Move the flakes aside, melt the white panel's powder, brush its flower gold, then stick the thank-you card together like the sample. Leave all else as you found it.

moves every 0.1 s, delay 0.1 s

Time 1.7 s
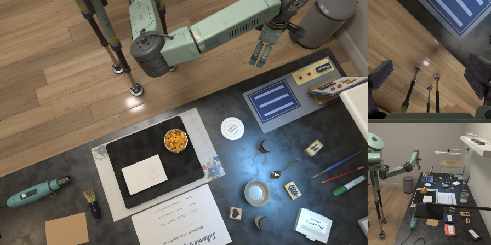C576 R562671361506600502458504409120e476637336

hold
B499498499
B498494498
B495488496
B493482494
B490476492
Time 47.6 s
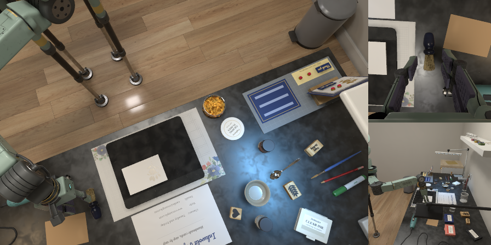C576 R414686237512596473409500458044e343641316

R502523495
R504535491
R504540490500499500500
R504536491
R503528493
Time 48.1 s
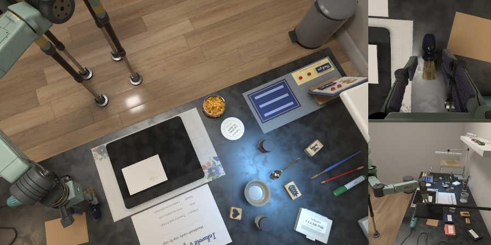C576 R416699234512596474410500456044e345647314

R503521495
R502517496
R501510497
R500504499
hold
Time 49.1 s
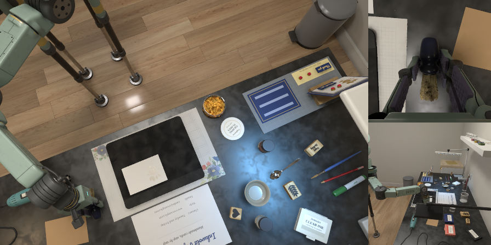C576 R417710231513596474410500456034e347653313

hold
hold
hold
R500487500496500498500e494500503
R502475501493500496500
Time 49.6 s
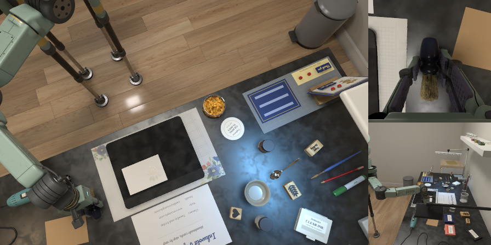C576 R417710231513596474410500456033e347653313

R508464506490500495500
R518462513488500494500
R530470522488500494500
R538483529490500495500
R543491532491500495500
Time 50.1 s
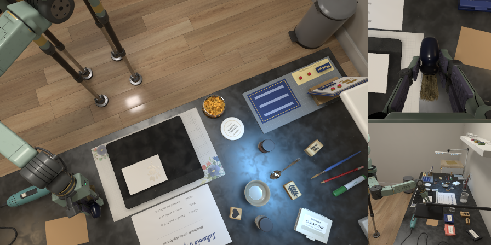C576 R424694236520588457410500456033e340649317

R544493533491500495500
R544494533492500495500
R543494533492499496500
R543494534492499496500
R543493533492500496500
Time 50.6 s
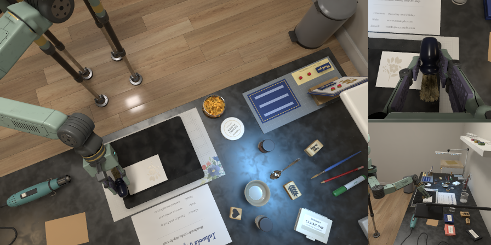C576 R446690253527578444410500456033e343649315

R543493533492500496500
R543494533492500496500
R543494533491500495500
R543493533491500495500
R543493533492499496500
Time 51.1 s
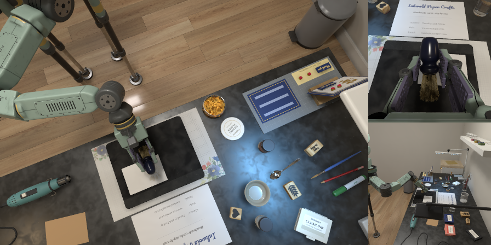C576 R469687271533566433410500456033e358650308

R543493533492499496500e548498488
R543494533491500496500e551497490
R543493533491500496500e554498493
R544493534492500496500e559497497
R542493533492500496500e559478502
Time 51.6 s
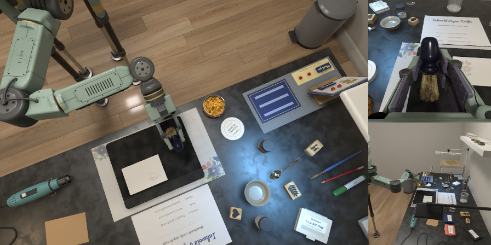C576 R491683288538553424410500456033e384650302

R543492534491500495500e562460508
R543492534491500496500e564453515
R543493534492500496500e565458522
R542493533492499496500e560468526
R539494530493499496500e553480527
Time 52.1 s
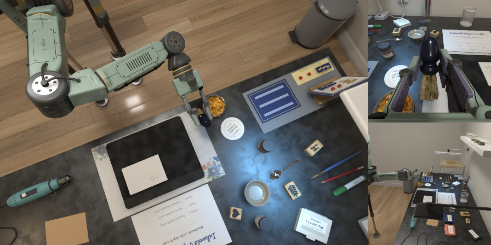C576 R514680306541537416410500456033e417633308

R533494526494500497500e544492524
R520496516496500498500
R507499506
hold
hold
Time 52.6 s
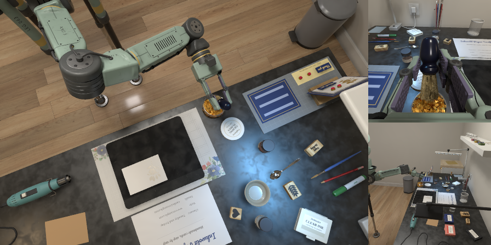C576 R527677316542527414410500456033e435628317

R500500500
R500502500
R498511501
R497522501e506502503
R495529501e508499505
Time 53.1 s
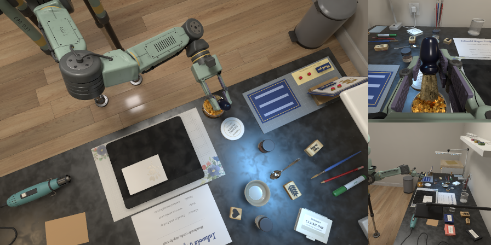C576 R527679316542527414410500456033e435629317

R495530502e509504504
R495530502e509506504
R497527503e512504507
R501517505e512501508
R506506507
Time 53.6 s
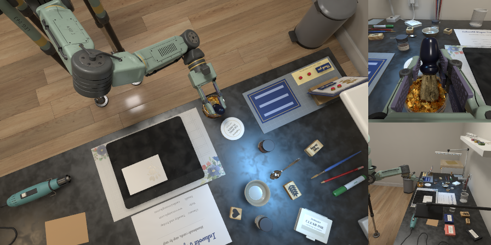C576 R525695317543527414410500456033e441631320

R508501503
R507499498
R500499494
R494499495
R493500500
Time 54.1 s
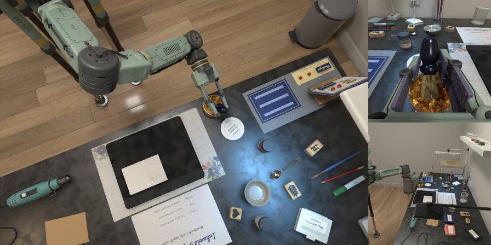C576 R527696318542527414410500456033e442631321

R496499505
R500491504
R503480501
R503467495
R500461490500501500500
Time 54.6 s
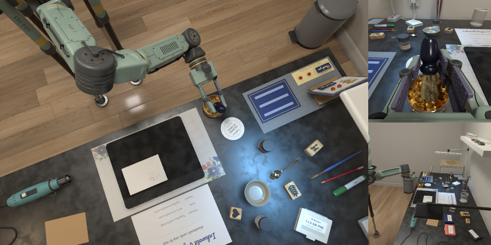C576 R526692318543527414410500456033e441629321

R490469478501503500500
R478482467501506500500
R468497459502508501500
R464505457502508501500
R463509456502509501500
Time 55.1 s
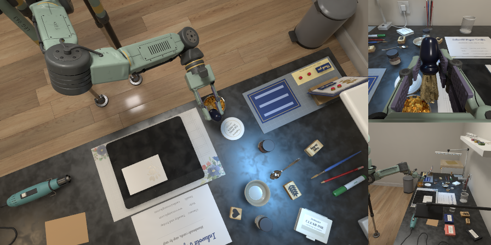C576 R518680306536529411407500462033e429621316

R463509456502509500500
R463509457502509500500
R463509457503509501500
R463509457503509501500e469498493
R463508457502508501500e471498495
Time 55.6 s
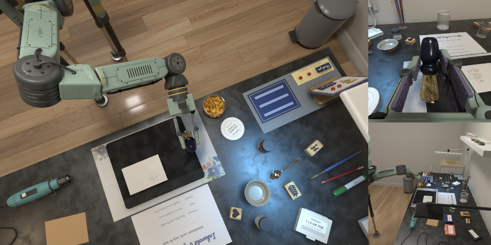C576 R499684283521534408403501477033e411622309

R462508457502508501500e470500495
R463509457502509501500e472502495
R466511461502508500500e477504496
R470514466502507500500e483505497
R480521478501505500500
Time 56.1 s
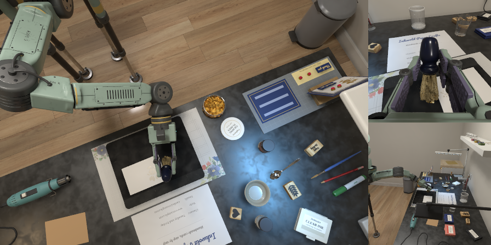C576 R480689261507538408400500492033e397622307

R492525491
R499522498
R500515500
R500507501
R500504501501500500500
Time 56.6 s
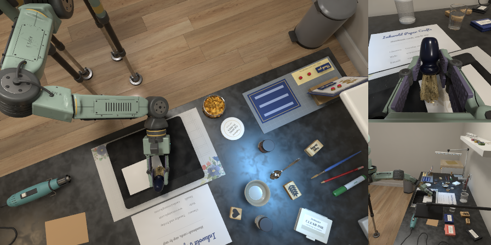C576 R475699255503538408400500497033e396628305

hold
hold
R497503506
R495503511
R493503514
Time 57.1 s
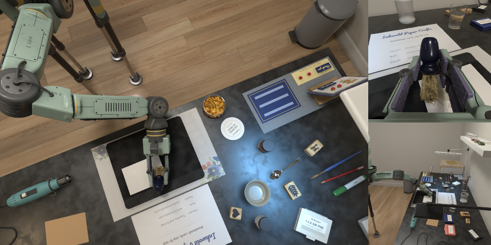C576 R475699255503538408400501497033e396628305

R493503514
R491503509
R490503502
R494503495
R500502489
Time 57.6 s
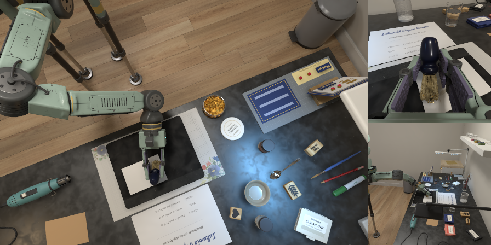C576 R471699260504539408400501496033e393627305

R504502486e504500500
R506502486
R506501487
R506501487
R506501486
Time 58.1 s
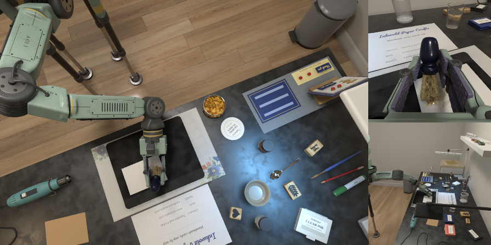C576 R472699254503539408400500497033e394628305

R505501487
R501501488
R495501491
R492502498
R492502506
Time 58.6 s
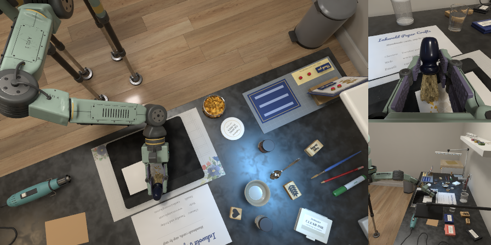C576 R474699248503539408400500497033e394629305

R493502512
R494502514e498496501
R494502515e500493502
R494502515e498496501
R494502514
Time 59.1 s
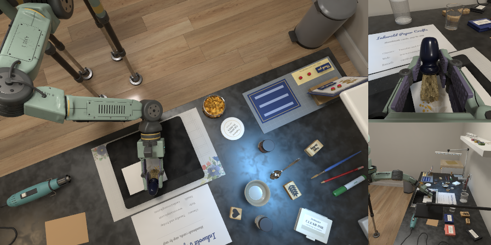C576 R470699253503538408400500496033e392627305

R494502514
R494502514
R494502515
R494502515
R494502513
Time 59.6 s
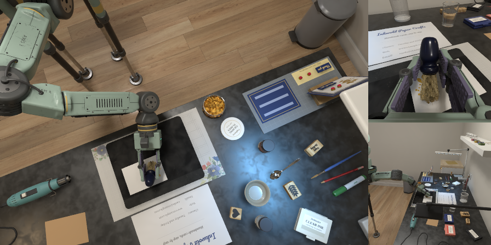C576 R467699260503539408400501496033e390626305

R494502506
R494502499
R496502492
R498501488
R502501486
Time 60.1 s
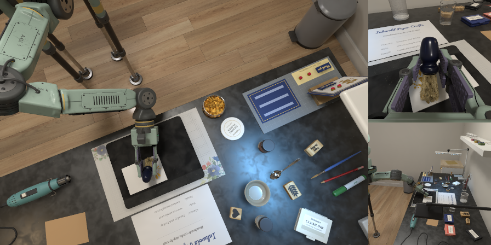C576 R465699262503539408400501497033e388626306

R504501486e504499500
R506501486
R506501486
R506501486
R506501486
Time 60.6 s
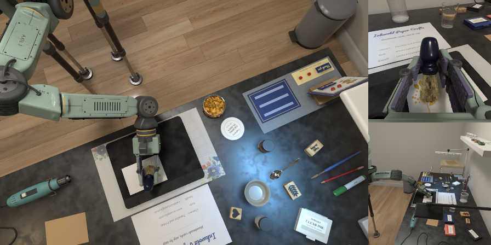C576 R467700254503539408400500497033e390626305

R506501486
R506501487
R505501486
R504501488
R498501494
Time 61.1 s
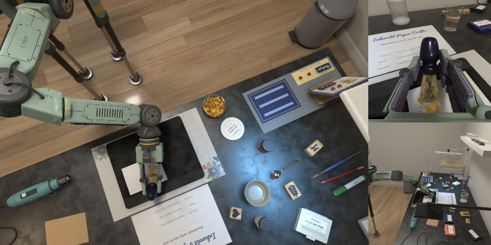C576 R470700248503539408400500497033e391628305

R493501501
R490501507
R492501512e496494502
R494501514
R494501515
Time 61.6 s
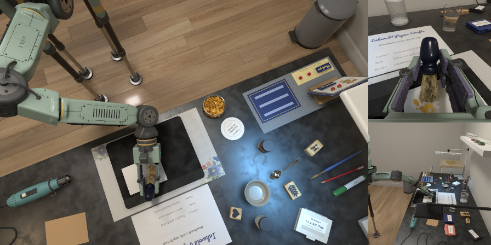C576 R467700248504539408400501496033e389627305

R494501514
R494501514
R494501514
R494501514
R494501512
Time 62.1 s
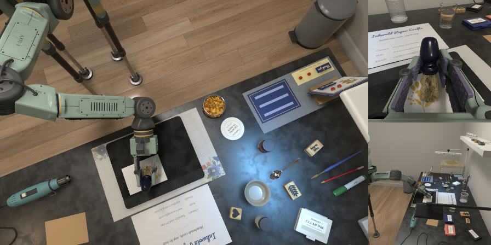C576 R464700256503539408400500496033e387626306

R494501508
R494501500
R495501491
R499501486
R503501485e503499500
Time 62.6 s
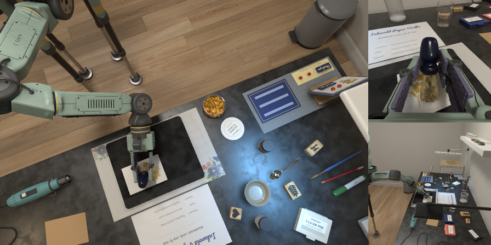C576 R461700257503539408400500497033e385625306

R505501486
R505501486
R505501487
R506501487
R506501486
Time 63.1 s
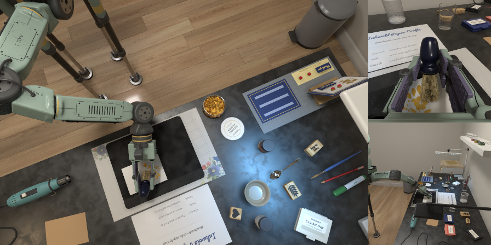C576 R463700250503539408400500497033e386626306

R505501487
R503501492
hold
hold
hold
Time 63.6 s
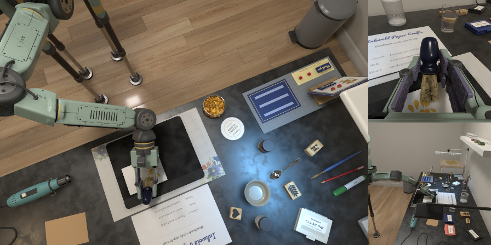C576 R465700245503539408400500497033e387627305

R496499494
R491498492
R487498506e490491503
R486498526
R485498536
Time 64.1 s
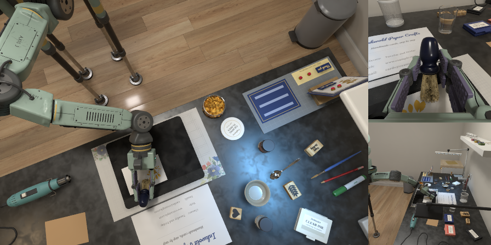C576 R462699246504539408400500496033e384625306

R486500536
R493500534
R503499527
R513500506e513501498
R518500484e515502498
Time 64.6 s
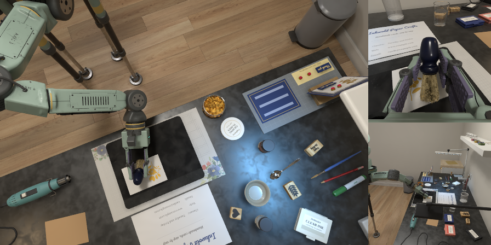C576 R458699262504539408400500496033e382624307

R518500469
R516500466
R517500467
R519500473
R516500494e511503499
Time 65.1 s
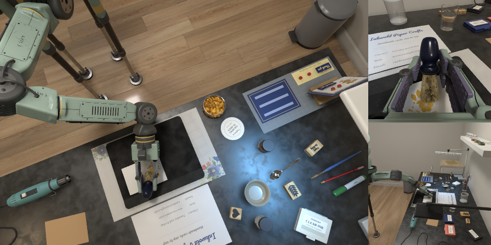C576 R467699248503539408400500497033e389627305

R509499516e509497501
R499498531
R490499535
R485500536
R486500534
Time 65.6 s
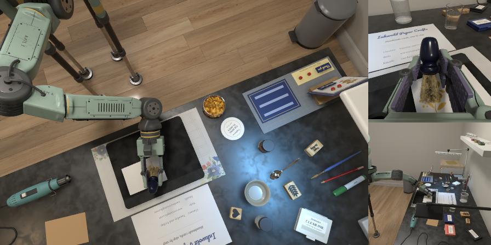C576 R469699256504539408400500496033e391626305

R501500524e506498500
R516500508e518501500
R521501488
R517501473
R515499465
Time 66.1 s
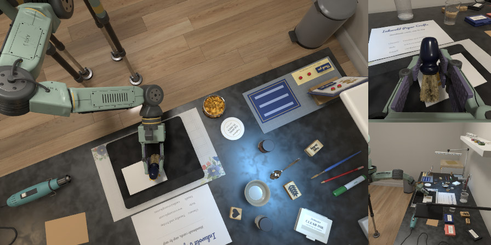C576 R472699264503539408400500497033e395627306

R514499464501499500500
R508497469505498500500
R500494475509497501500
R491490483514496501500e478483504
R486489488517496501500e472481505
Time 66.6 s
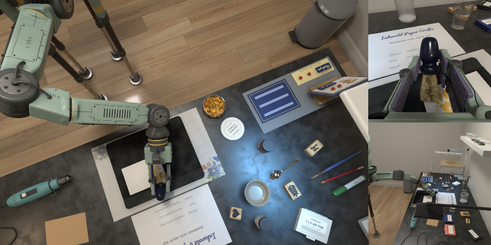C576 R477698247504545411400499495033e394628305

R481489490519496501500e465493503
R477491490519495502500e461499503
R468497489518493503500
R459500489517491503500
R451504489516491503500
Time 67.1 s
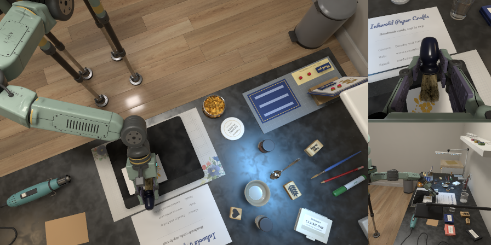C576 R466694242509571430401499486033e377623307

R446507488515491504500
R445508488514490505500
R445508488514490505500
R444508488514490504500
R446508489514490504500
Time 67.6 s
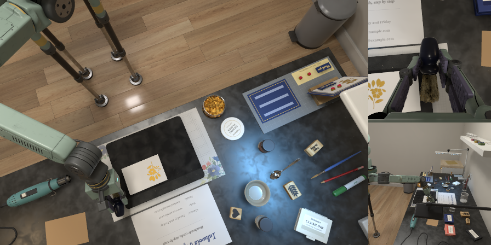C576 R439697236513588453405498469033e357624313

R453507491512491504500
R463505493510492504500
R478504496
R492502498502498501500
R500500500
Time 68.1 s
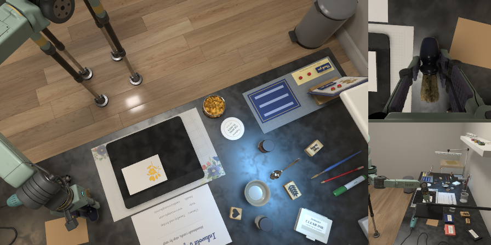C576 R417700231513595473410500456033e349630315

hold
R500501500
R500508500
R500516500
R500520500
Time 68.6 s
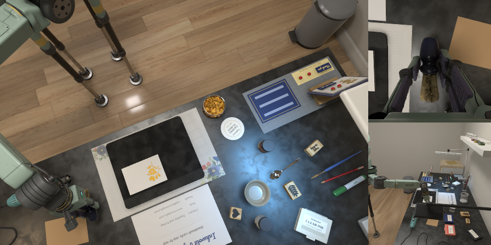C576 R417701231513596473410500456033e349631314

R500519499
R500515500
R500510500
R500505500
R500502500500500500510
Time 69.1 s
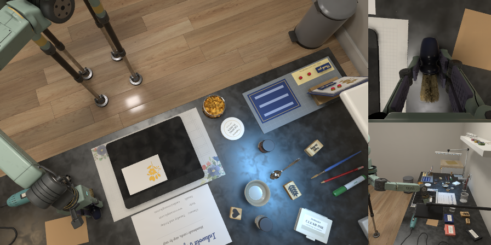C576 R417710231513596473410500456033e349635313

R500500500500500500509
hold
hold
hold
hold
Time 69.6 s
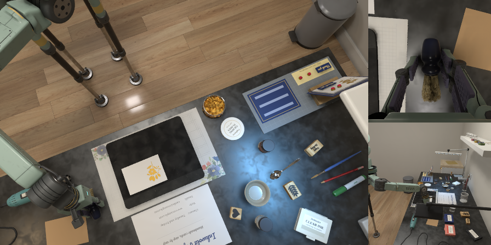C576 R417710231513595473410500456042e349635313

hold
hold
R498488503
R497475507
R500468512499496502500
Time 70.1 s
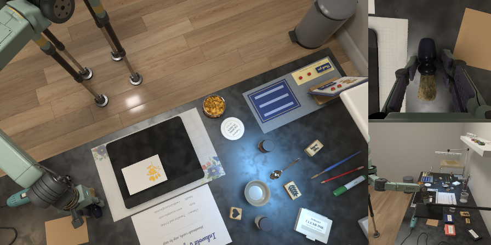C576 R417709232513595473410500456042e349634314

R507470515499491503500
R514481515498486504500
R519492514498483505540
R521500514498481505540
R522501513497481505540
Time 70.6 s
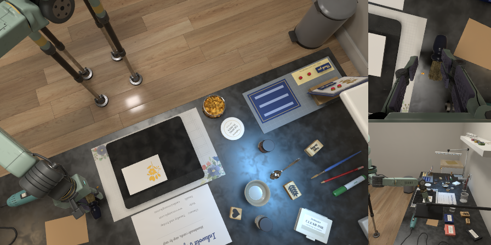C576 R421697239513595473420494441043e348627316

R521501513497481505540
R522500513497481505540
R521500513497481505540
R521500513497481505540
R521500513498482505532
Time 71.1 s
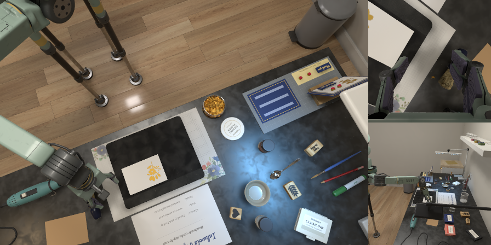C576 R432697245513595472446483418081e351626315

R522500513498482505500
R522501513497481505500
R522501513497481505500
R521500514497481505500
R522500514497481505500
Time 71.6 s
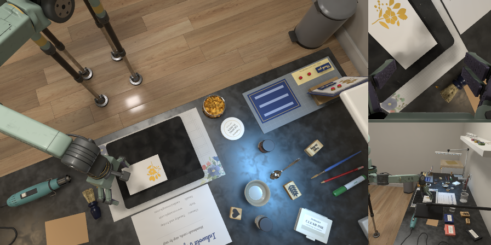C576 R443697252514595472478475406113e357625313

R521500513497482505500
R521501513497481505500
R521501513497481505500
R521500513497481505500
R522500513497482505500
